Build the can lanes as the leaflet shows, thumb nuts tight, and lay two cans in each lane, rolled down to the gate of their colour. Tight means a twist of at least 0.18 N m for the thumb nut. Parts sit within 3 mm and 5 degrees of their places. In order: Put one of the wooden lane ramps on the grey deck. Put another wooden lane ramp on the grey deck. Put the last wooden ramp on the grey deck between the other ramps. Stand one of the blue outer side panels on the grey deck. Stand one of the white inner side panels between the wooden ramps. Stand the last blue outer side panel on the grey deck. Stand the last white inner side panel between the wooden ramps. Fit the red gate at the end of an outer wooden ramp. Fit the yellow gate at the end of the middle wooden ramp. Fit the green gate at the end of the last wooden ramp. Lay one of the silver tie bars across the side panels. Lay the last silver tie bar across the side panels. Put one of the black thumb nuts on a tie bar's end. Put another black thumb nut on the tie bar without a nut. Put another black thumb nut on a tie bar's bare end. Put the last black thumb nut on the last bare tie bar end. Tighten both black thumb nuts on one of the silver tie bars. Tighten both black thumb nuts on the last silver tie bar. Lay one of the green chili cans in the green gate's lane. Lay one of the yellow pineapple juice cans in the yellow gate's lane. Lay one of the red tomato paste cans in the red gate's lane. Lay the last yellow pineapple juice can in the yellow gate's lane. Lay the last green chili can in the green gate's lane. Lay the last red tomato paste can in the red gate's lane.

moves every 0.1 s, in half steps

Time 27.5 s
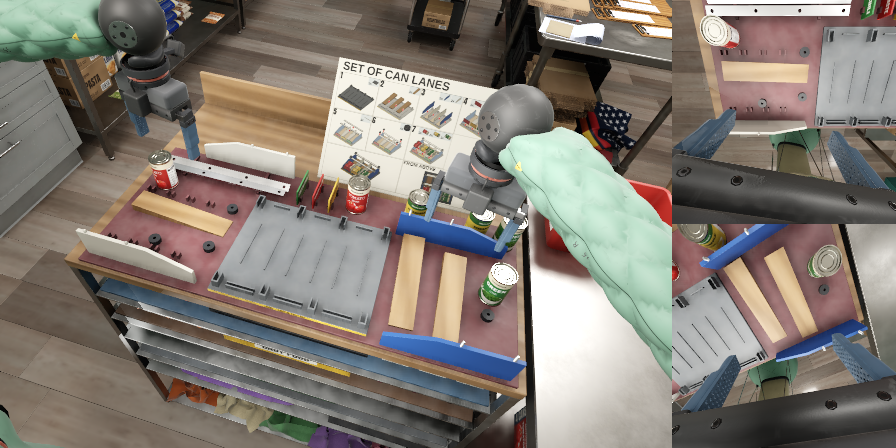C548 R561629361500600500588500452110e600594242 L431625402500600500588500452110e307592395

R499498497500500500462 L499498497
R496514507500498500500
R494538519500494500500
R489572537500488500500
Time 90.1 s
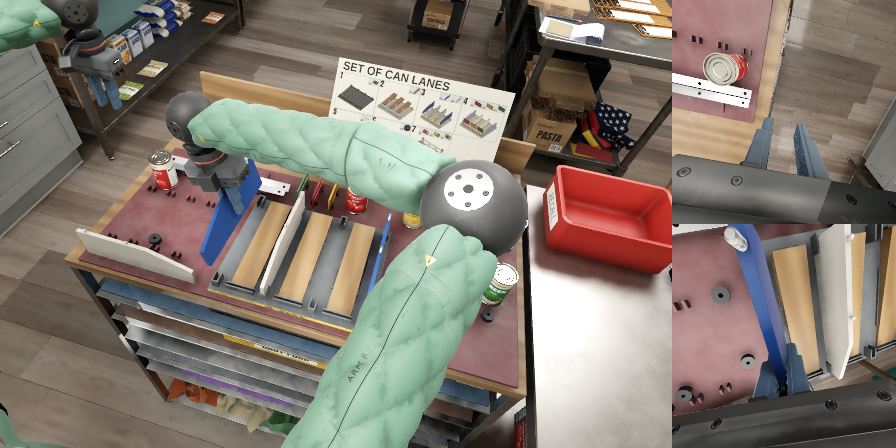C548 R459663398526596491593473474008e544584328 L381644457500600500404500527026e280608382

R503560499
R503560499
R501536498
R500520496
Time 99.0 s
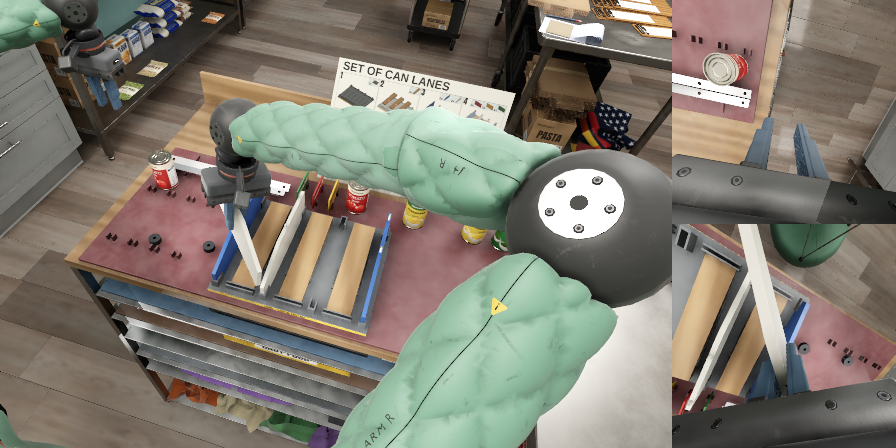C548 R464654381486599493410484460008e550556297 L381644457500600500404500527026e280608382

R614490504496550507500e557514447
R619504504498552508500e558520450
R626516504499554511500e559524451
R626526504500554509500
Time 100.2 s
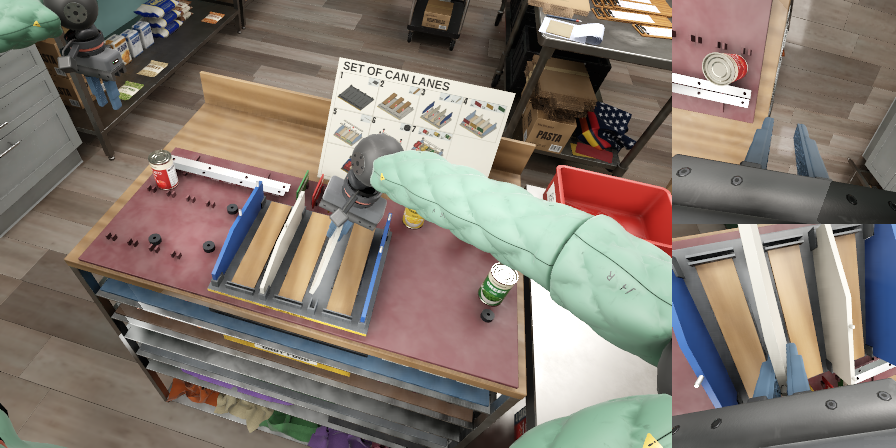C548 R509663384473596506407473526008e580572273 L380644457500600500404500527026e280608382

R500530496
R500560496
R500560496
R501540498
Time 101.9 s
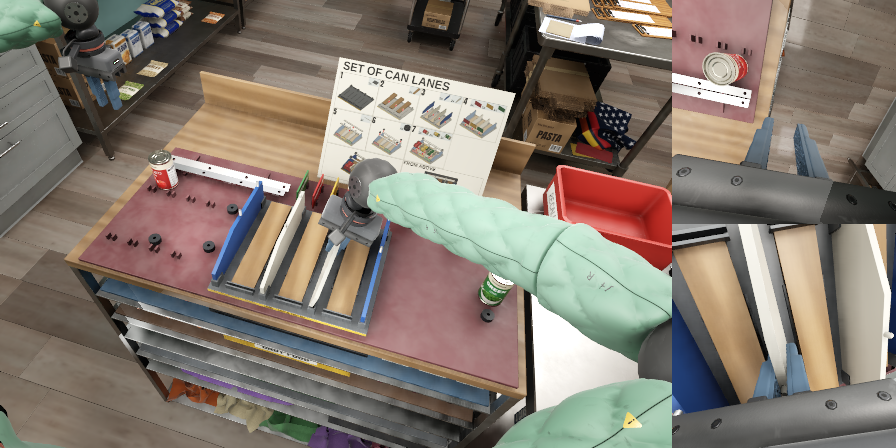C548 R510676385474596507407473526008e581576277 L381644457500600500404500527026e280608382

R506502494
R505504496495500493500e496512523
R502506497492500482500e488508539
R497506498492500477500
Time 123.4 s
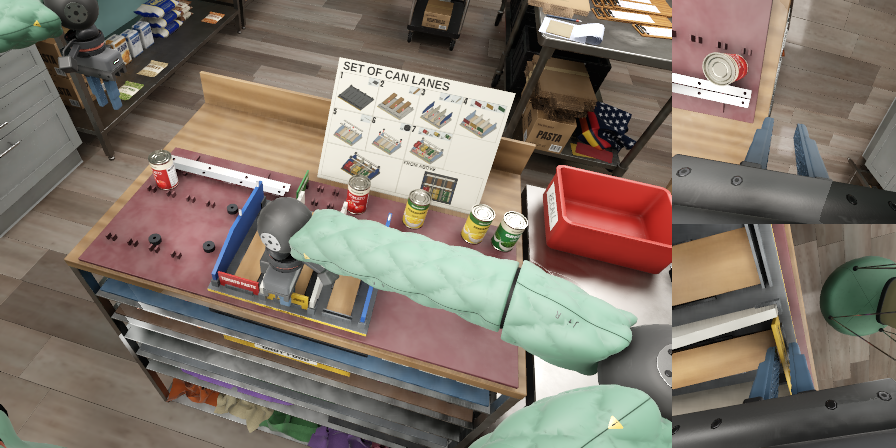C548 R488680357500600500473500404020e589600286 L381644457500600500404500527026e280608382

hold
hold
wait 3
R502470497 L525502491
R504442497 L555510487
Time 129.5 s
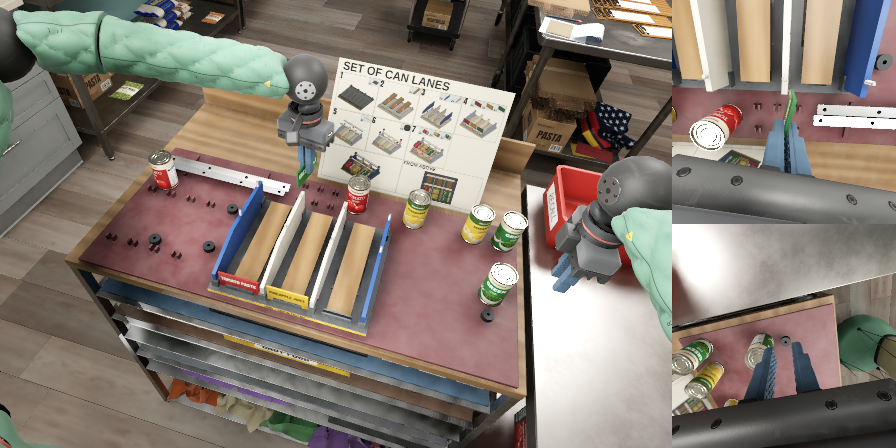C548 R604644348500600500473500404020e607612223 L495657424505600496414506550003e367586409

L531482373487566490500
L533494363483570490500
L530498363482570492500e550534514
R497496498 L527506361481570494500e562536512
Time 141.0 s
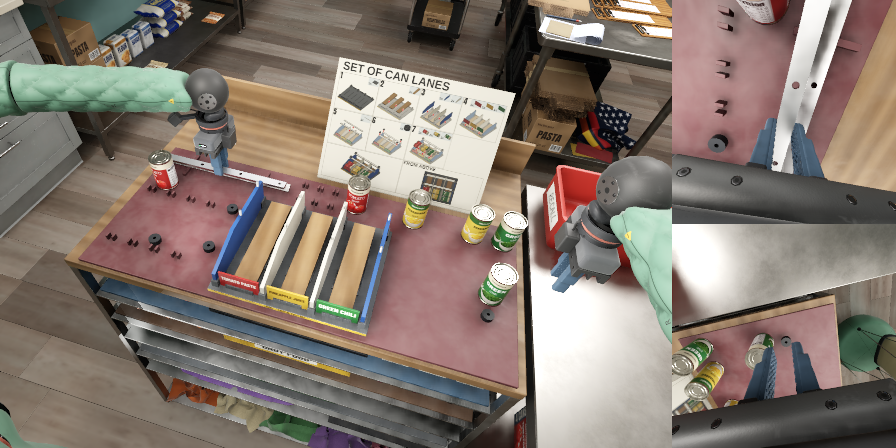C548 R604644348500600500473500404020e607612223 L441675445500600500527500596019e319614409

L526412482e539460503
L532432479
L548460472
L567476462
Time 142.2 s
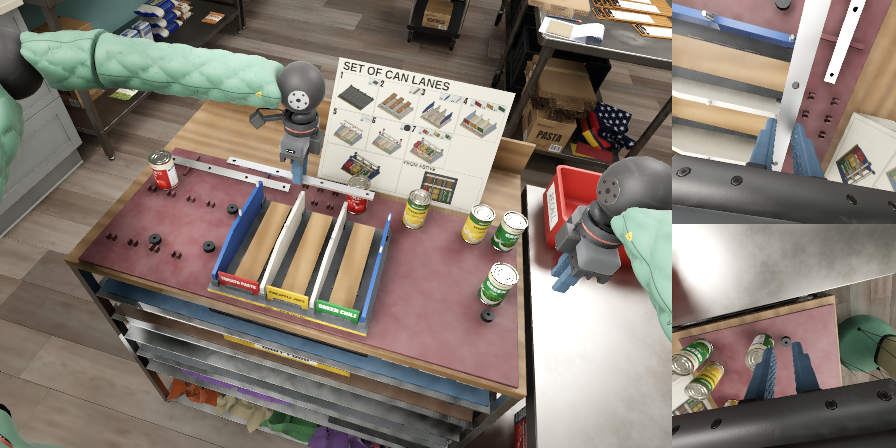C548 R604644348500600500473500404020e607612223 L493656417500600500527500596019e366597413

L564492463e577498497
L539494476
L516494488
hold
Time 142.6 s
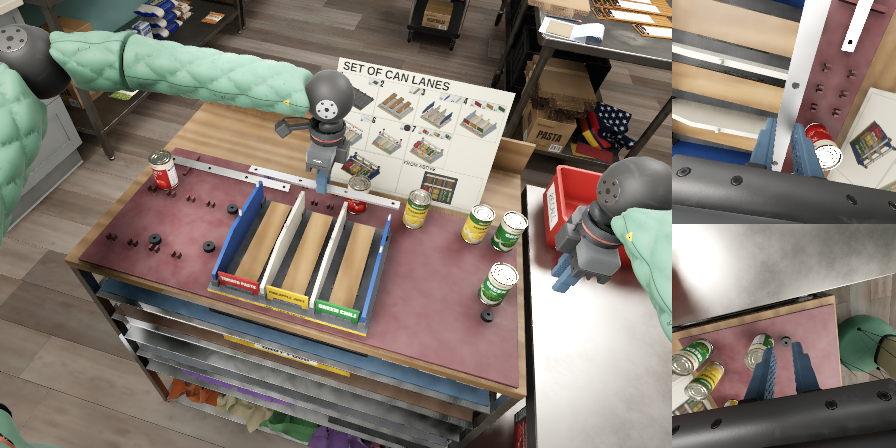C548 R604644348500600500473500404020e607612223 L503656411500600500527500596019e376595413

L496496500
hold
L497500498
L497518498
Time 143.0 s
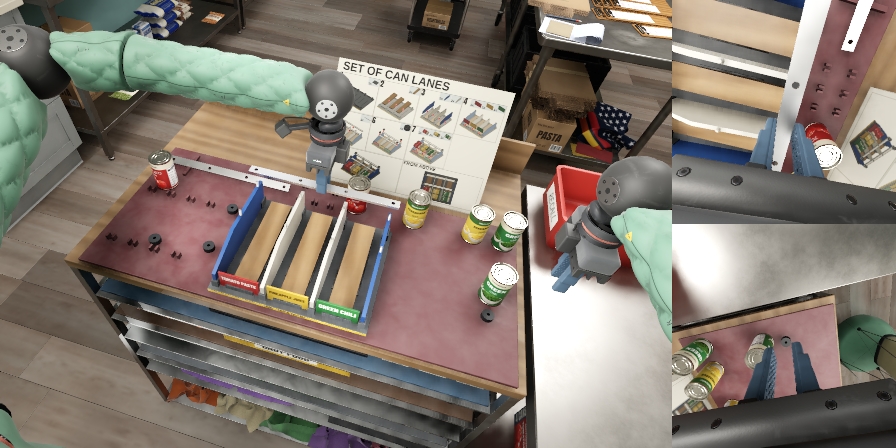C548 R604644348500600500473500404020e607612223 L503656411500600500527500596019e376595413

L496536500
L496536500
L498522499
L498512499
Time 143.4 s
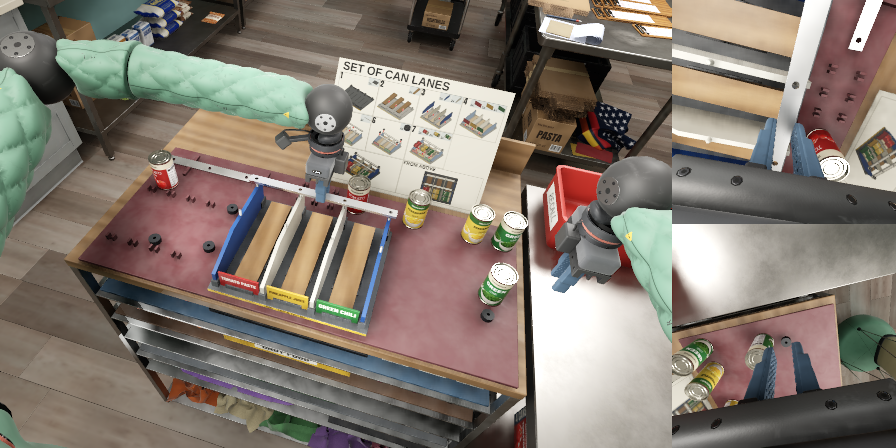C548 R604644348500600500473500404020e607612223 L503663411500600500527500596019e376599414

L497508498
L497508498
L497508501
L497510501
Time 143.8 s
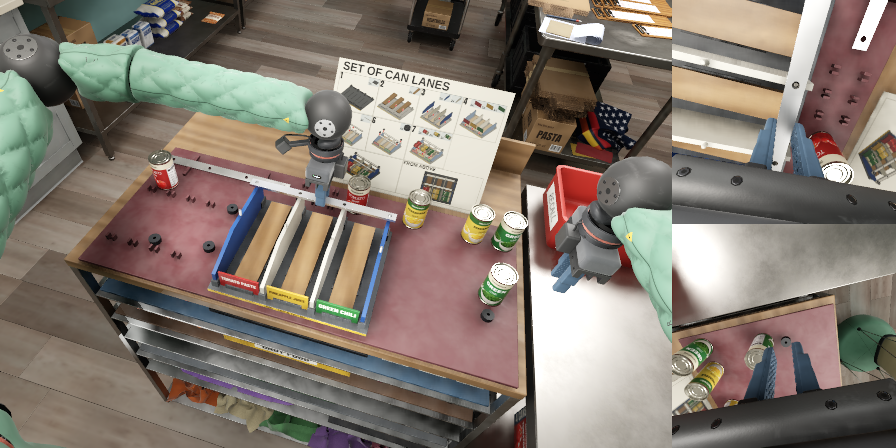C548 R604644348500600500473500404020e607612223 L503666411500600500527500596019e376600414

L497510498
L497506498
hold
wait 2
L497502498500500500515
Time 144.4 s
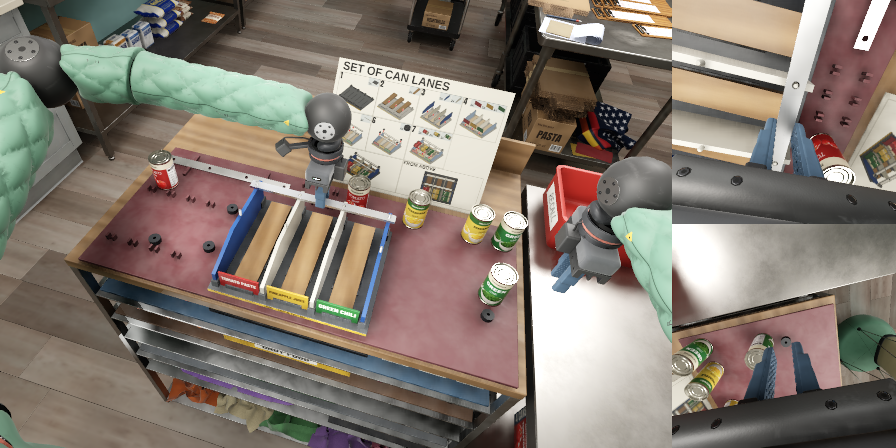C548 R604644348500600500473500404020e607612223 L503667411500600500527500596019e376601415

L497500498
hold
hold
hold
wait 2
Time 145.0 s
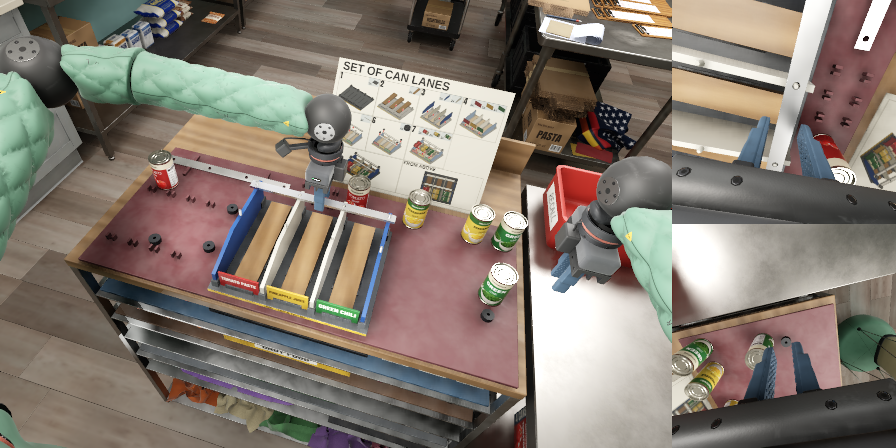C548 R604644348500600500473500404020e607612223 L503667411500600500527500596034e376601415

hold
L497472501e512490495
L491448504500500500493
L467442518503500499500
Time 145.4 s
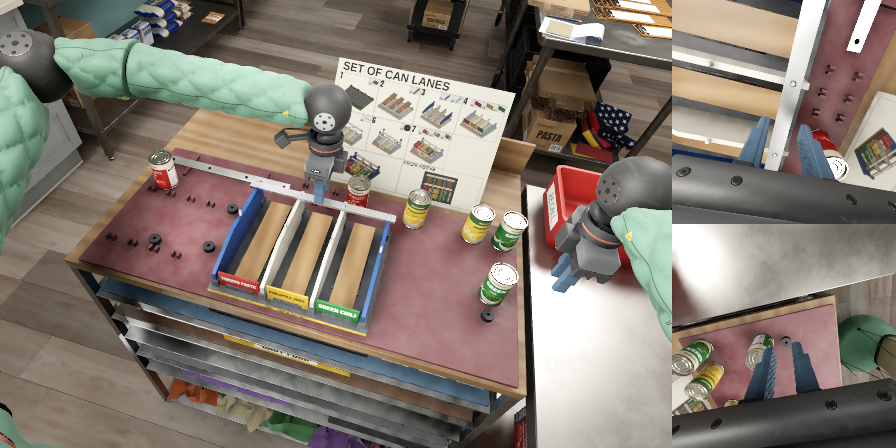C548 R604644348500600500473500404020e607612223 L503662412500600500527500596034e376597413

L438458537503500499500
L413476557505500498500
L396492568506500497500e411514503
L389504573508500498500e406518500
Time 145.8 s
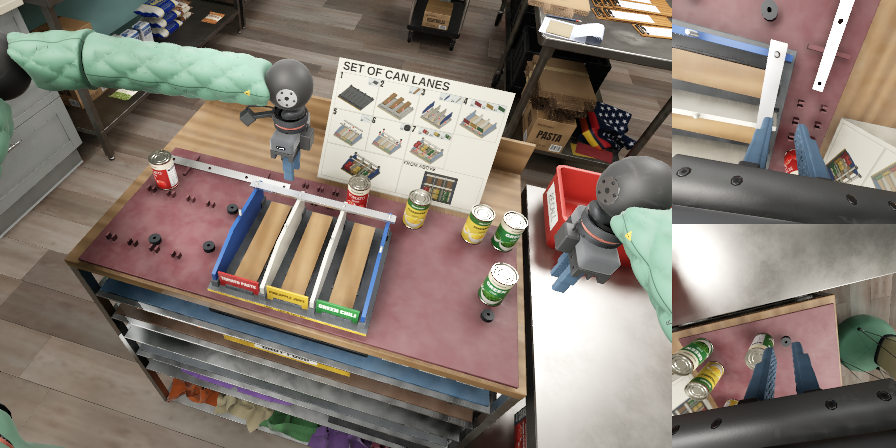C548 R604644348500600500473500404020e607612224 L483657424502600505527495596027e358598413

L393508569508500498500e411524499
L404518561507500499500e423530498
L412530556507500499500e430534498
L414550555505500498500e435540498
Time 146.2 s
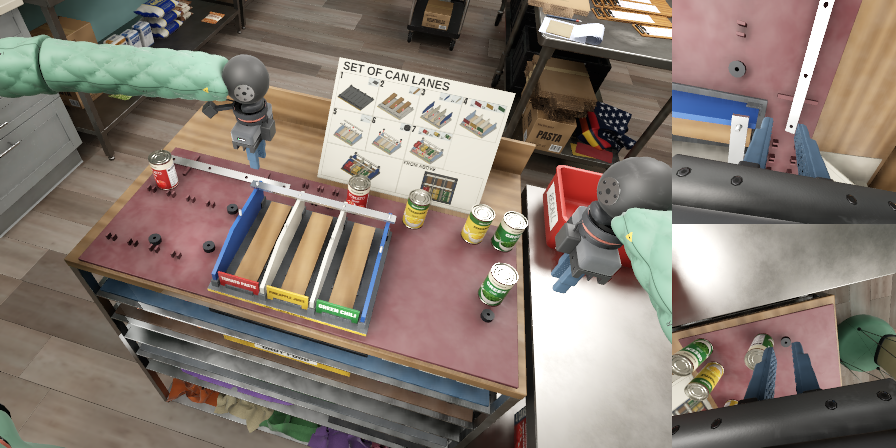C548 R604644348500600500473500404020e607612223 L465661436503600510527490596027e338603412

L410562560505500498500e433546497
L412564556505500498500e434548495
L419558551505500498500e444544494
L441540536505500498500e463530496
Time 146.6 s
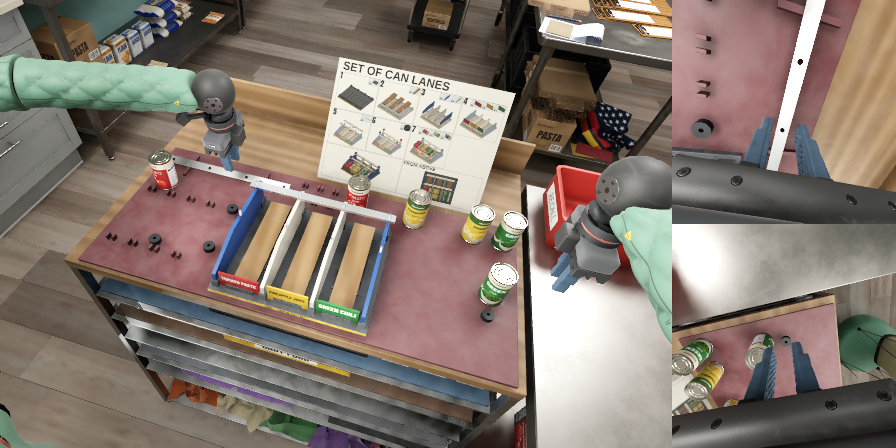C548 R604644348500600500473500404020e607612223 L446676448504599514527486595027e322611409

L462526523
L481512510503500499500
hold
hold
hold
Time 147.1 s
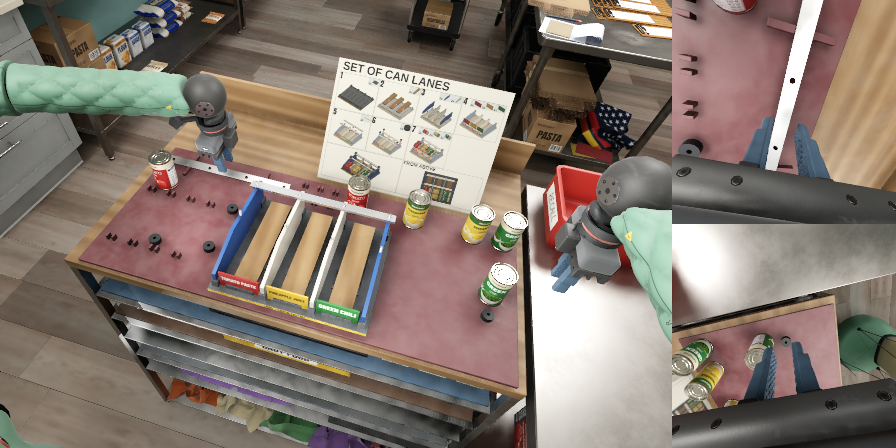C548 R604644348500600500473500404020e607612223 L442678451505599515527484595027e318614408

L499516502495500502500
L500534504489500503500
L500540504491500504500
L498532503
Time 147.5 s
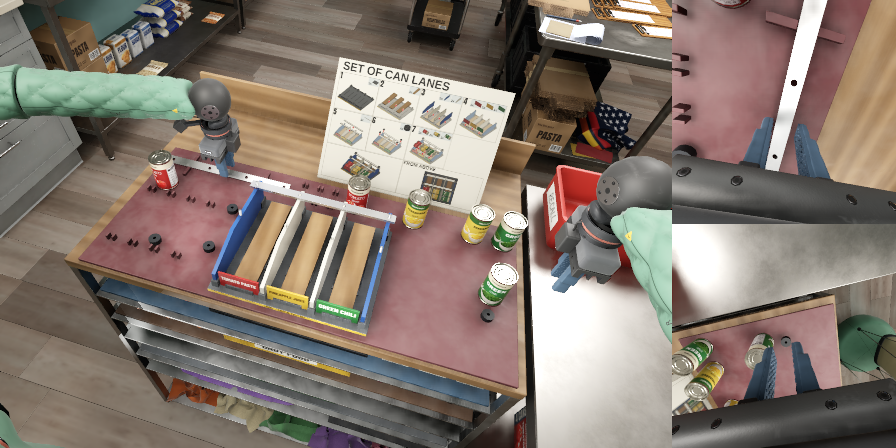C548 R604644348500600500473500404020e607612223 L443684451503599510527490596027e320616410

L498516499
hold
hold
L497498501498500499473
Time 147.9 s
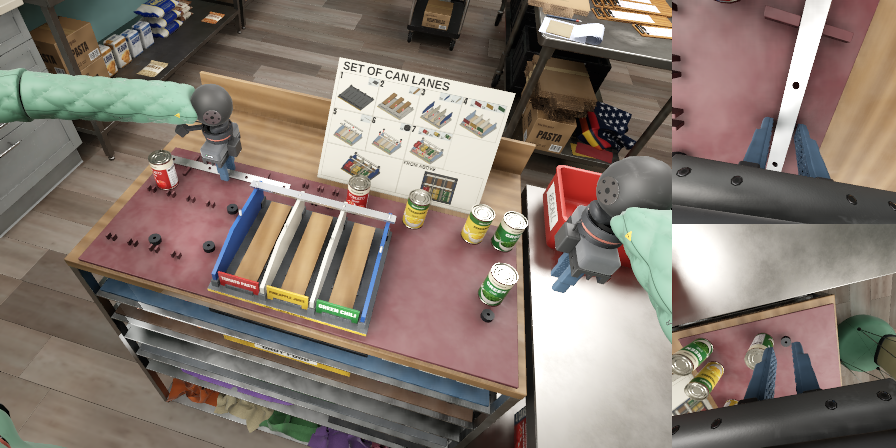C548 R604644348500600500473500404020e607612223 L443687451502599510527490596027e320617410

L497498501
hold
hold
hold
hold
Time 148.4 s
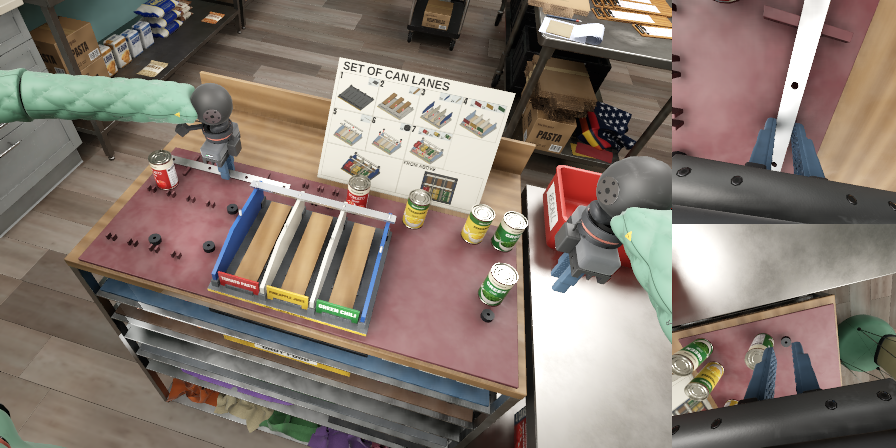C548 R604644348500600500473500404020e607612223 L443687452503600509527491596020e320617410

L499468497
L502436492e514474499
L519406474497500501500e528460499
L539392451492500502500e548452504
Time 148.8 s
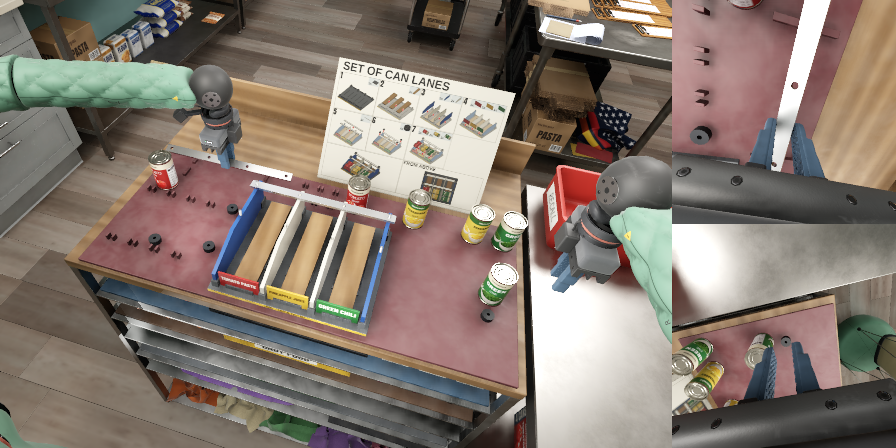C548 R604644348500600500473500404020e607612223 L445673448502600507527492596020e321612409

L558402429488500505500
L568420414484500505500
L579450402481500505500e590470516
L585470396481500505500e599476516
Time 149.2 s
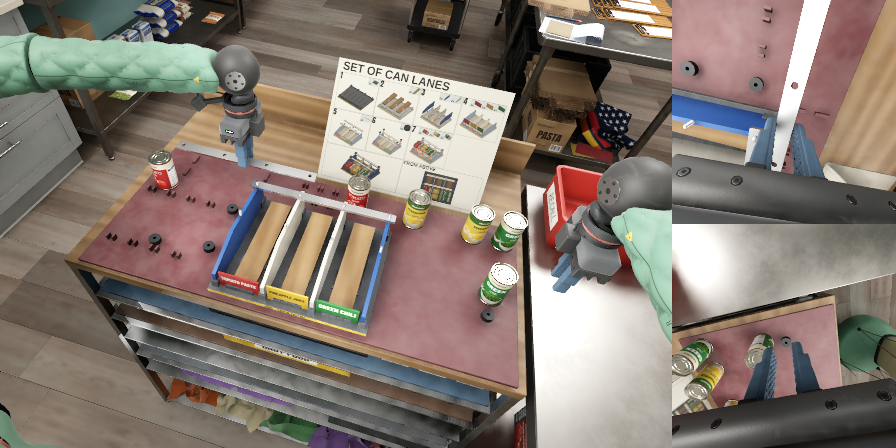C548 R604644348500600500473500404020e607612223 L461659430499600496527504596020e334603411

L588484391481500505500e605484517
L586490390479500504500e604490514
L586492390478500506500e610496513
L584494394479500504500e610498508
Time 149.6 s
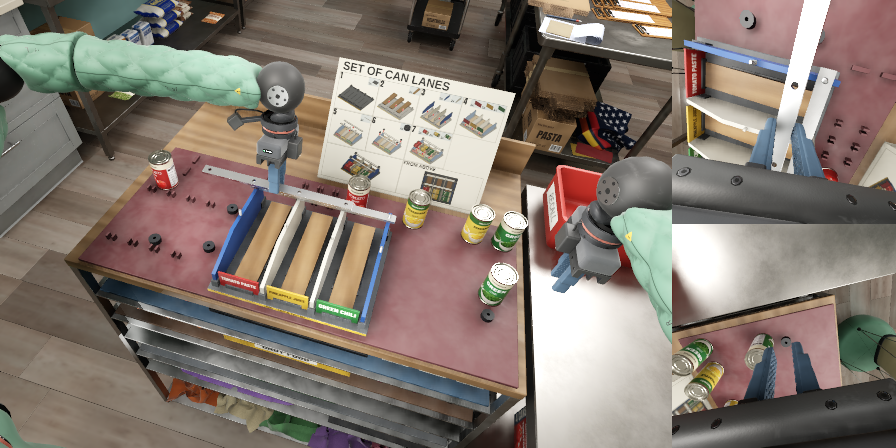C548 R604644348500600500473500404020e607612223 L481657407494598481526520594020e354599413

L581494399481500505500
L572494407484500505500
L552494431487500502500
L534494455491500500500
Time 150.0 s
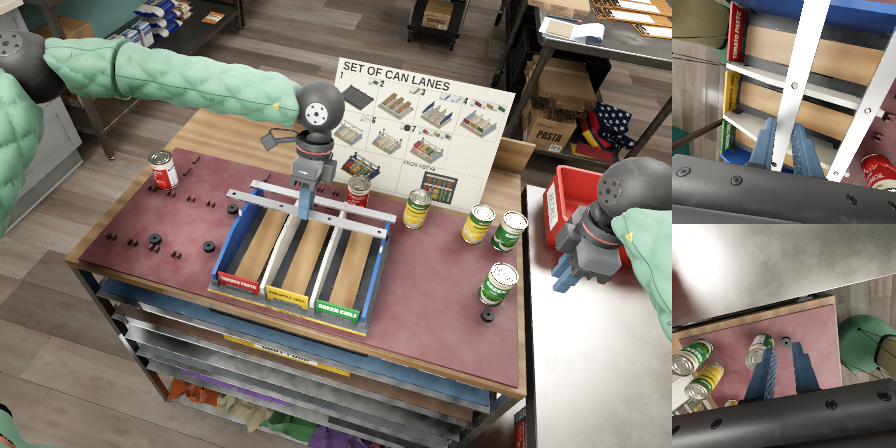C548 R604644348500600500473500404020e607612223 L495656390491595471526530592020e372598414

L514496478
L502498492
hold
hold
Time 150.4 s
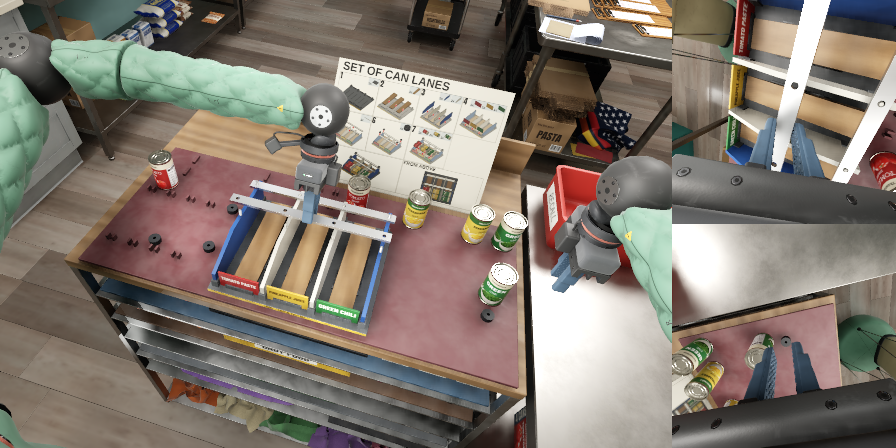C548 R604644348500600500473500404020e607612223 L497656389492595470526531591020e375599414

L498518499499500502500
L498536499e515520506
L496536500
L496522500
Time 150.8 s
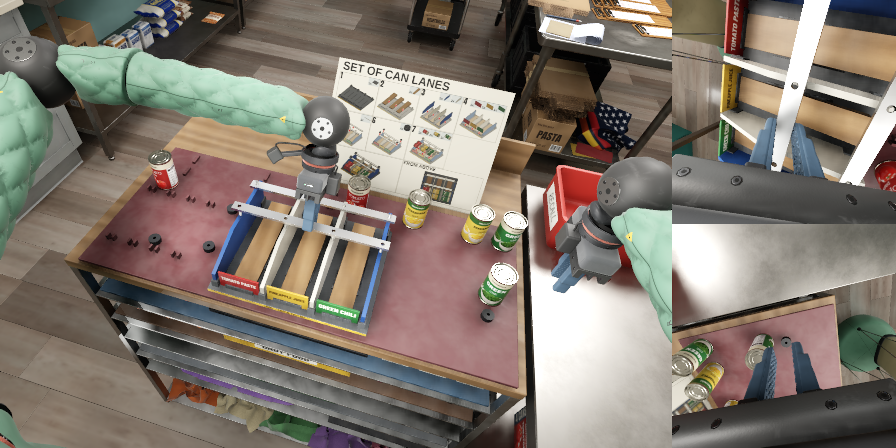C548 R604644348500600500473500404020e607612223 L497663389491595469526532591020e375601415

L496514500
L497508498
L498508499
L498510499
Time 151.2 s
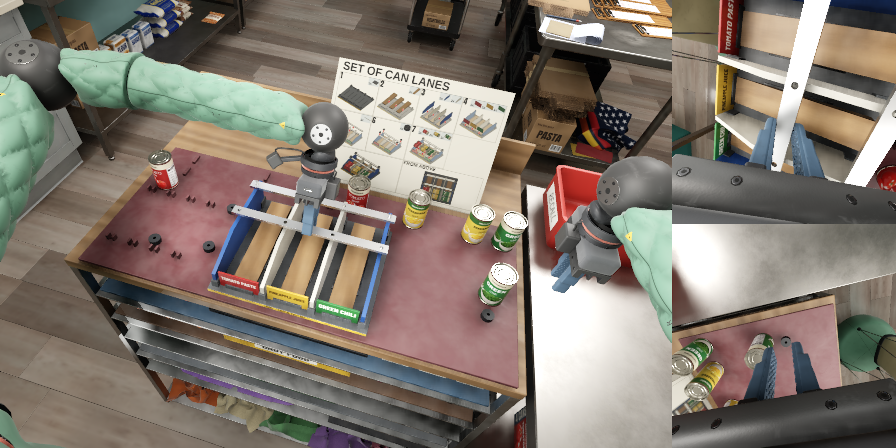C548 R604644348500600500473500404020e607612223 L497666389491595470526532591020e375602415

L498512499
L497510501
L496506500
L496502500
hold
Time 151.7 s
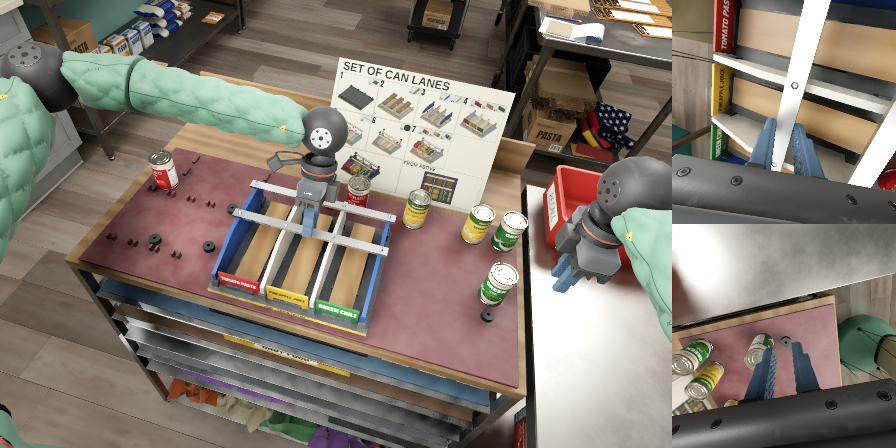C548 R604644348500600500473500404020e607612223 L497667389491595469526532591020e375604416

hold
L497502498500500500514
L497500498
hold
hold
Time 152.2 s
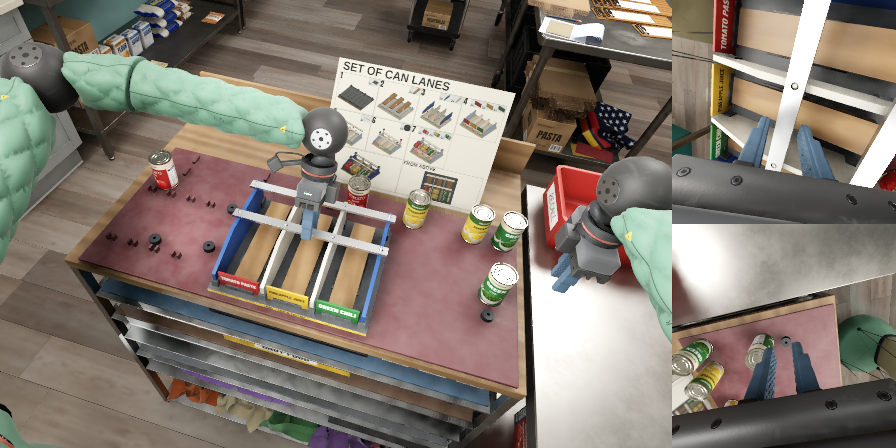C548 R604644348500600500473500404020e607612224 L497668389491595469526532591034e376604416

hold
hold
L497496501
hold
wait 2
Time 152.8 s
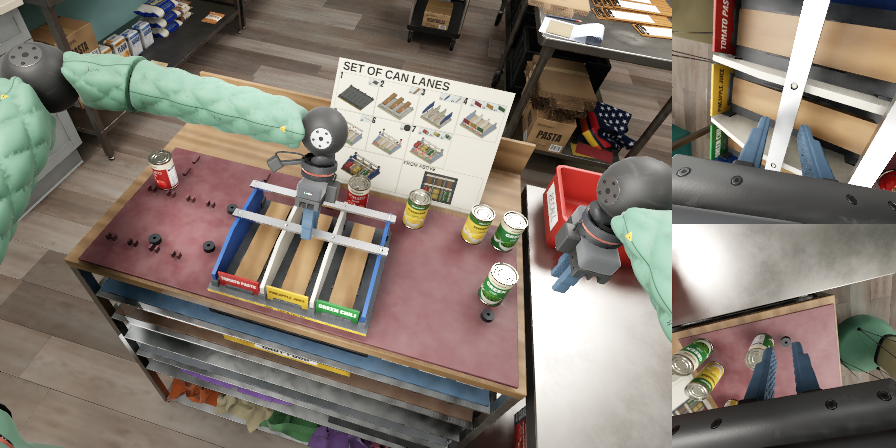C548 R604644348500600500473500404020e607612223 L497667389491595469526532591034e375604416

L497470498
L493444501501500498500e504478493
L477436512504502497500
L455446528508504498514
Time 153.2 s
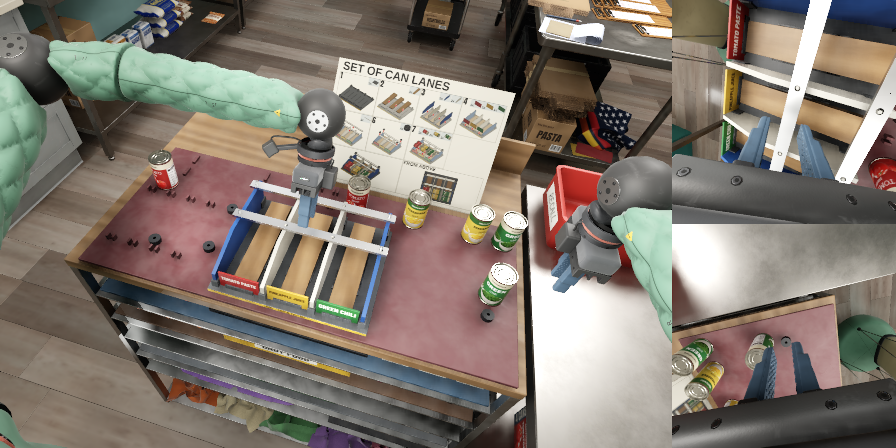C548 R604644348500600500473500404020e607612223 L494658390491595471527530592034e373599414

L423468551515506494500
L398488569520508493500e405502498
L383502579522510494500e388510495
L384506577520510493500e390516492
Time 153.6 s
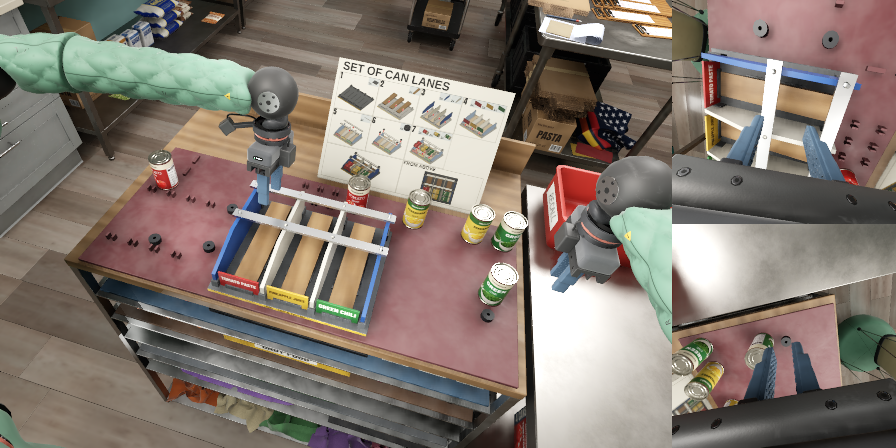C548 R604644348500600500473500404020e607612224 L473656405495599485534516593048e352598413

L395510570520510493500e402522491
L409514561517508494500e414526491
L434528545514506496500
L452550533509504496500
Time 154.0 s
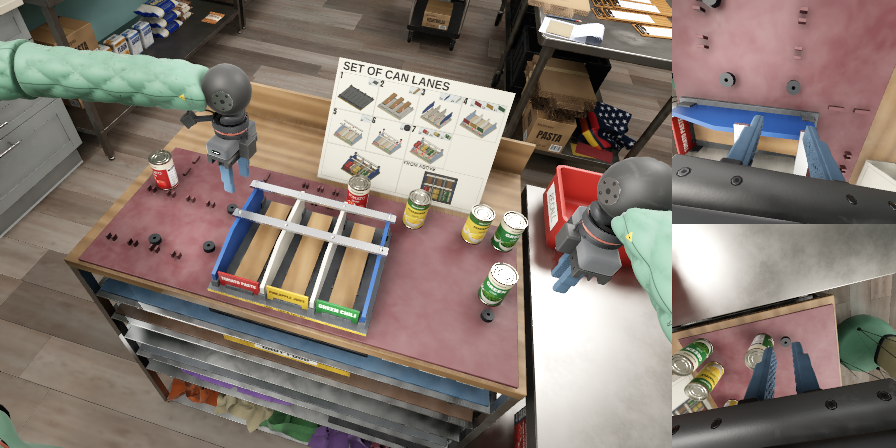C548 R604644348500600500473500404020e607612223 L456661416499600497539504592048e331603410

L468572521506504497500
L471590518505502498500e482544508
L480578512e495534509
L485552506503500499500e501524507
